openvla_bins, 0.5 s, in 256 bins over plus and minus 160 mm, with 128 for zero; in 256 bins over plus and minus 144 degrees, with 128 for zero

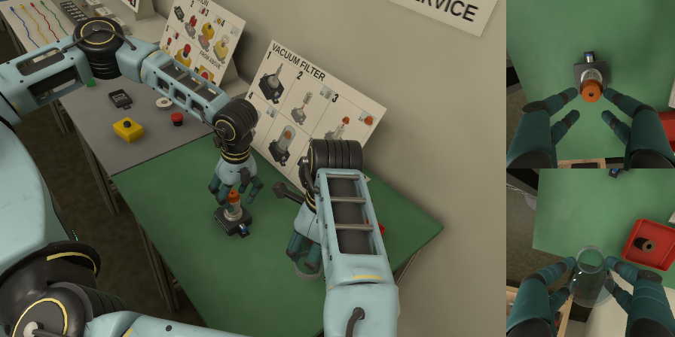R 107 148 675, -3 71 70, 57 -57 59, 39, tips 18 -27 131, 19 28 131, -19 27 131, -19 -27 130. L -39 68 854, -3 71 70, 86 -34 38, 34, tips 18 25 131, 19 -25 131, -19 -24 131, -19 24 131. Base. Camera 762, 2 -71 -71

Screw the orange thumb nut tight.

128 128 128 128 128 128 54 128 128 128 128 128 128 128 128 128 128 128 128 132 120 137 129 97 97 40 128 119 128 128 137 127 128 132 128 128 120 128 128 128 128
